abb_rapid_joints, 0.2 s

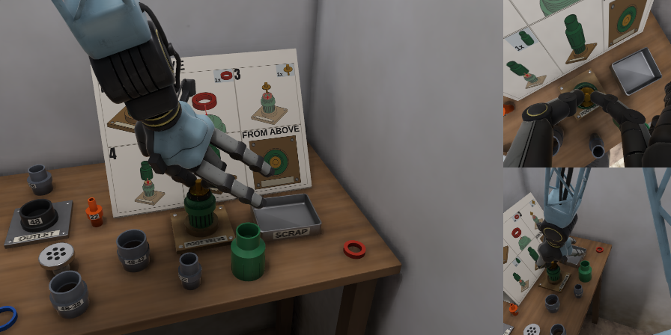R joints -36 19 -13 136 -30 0 123, 577 210 122, 42 11 -90, 36 -93 5, 8, tips 0 -17 176, 30 122 159, 0 15 177, -30 123 159. Torso joints 470. Camera 163 -248 548, 65 53 -55, 63 -78 0
MoveAbsJ [-35.5,19.2,-12.7,135.7,-30.5,0.0,123.3], vmax, fine, tool0;
g_MoveTo 8.2;
Set_thumb [0.0,-16.6,175.7];
Set_index [30.3,121.8,159.1];
Set_middle [0.0,15.0,177.3];
Set_ring [-30.3,122.9,158.7];
Set_torso [470.3];

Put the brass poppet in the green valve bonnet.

MoveAbsJ [-34.2,18.2,-11.2,135.6,-30.4,1.2,123.0], vmax, fine, tool0;
g_MoveTo 0.0;
Set_thumb [0.0,-6.2,171.2];
Set_index [30.3,113.8,165.1];
Set_middle [0.0,-1.2,170.0];
Set_ring [-30.3,115.5,164.2];
